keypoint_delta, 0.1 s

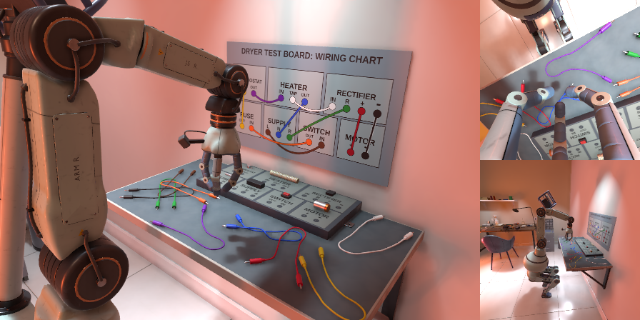R -48 364 756, -8 99 -7, 11 8 99, 21, tips 0 -19 147, 16 9 146, -16 9 146. Base. Camera 505, 0 36 93, 100 -1 0

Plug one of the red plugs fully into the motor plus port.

R539511468476497499511502496t500500500i500500500m500500500
